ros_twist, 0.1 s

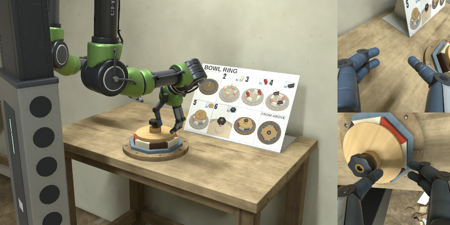R 335 -85 106, -6 17 -98, 35 -92 -18, 44, tips 0 -28 144, 12 33 146, -12 33 146. L 402 218 132, 71 -41 -57, -50 -87 0, 52, tips 0 35 145, 12 -34 147, -12 -34 146. Base. Camera -436 -1231 600, 54 79 -31, 83 -56 0

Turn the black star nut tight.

right_twist: {linear: {x: -0.008, y: 0.123, z: -0.001}, angular: {x: 0.03, y: -0.01, z: 0.23}}
right_gripper: {position: 0.048}
right_thumb: {thumb_x: 0.000, thumb_y: -0.019, thumb_z: 0.001}
right_index: {index_x: 0.000, index_y: 0.000, index_z: 0.000}
right_middle: {middle_x: 0.000, middle_y: 0.000, middle_z: 0.000}
left_twist: {linear: {x: 0.000, y: 0.000, z: 0.000}, angular: {x: 0.00, y: 0.00, z: 0.00}}
left_gripper: {position: 0.052}
left_thumb: {thumb_x: 0.000, thumb_y: 0.000, thumb_z: 0.000}
left_index: {index_x: 0.000, index_y: 0.000, index_z: 0.000}
left_middle: {middle_x: 0.000, middle_y: 0.000, middle_z: 0.000}
cmd_vel: {linear: {x: 0.000, y: 0.000}, angular: {z: 0.00}}
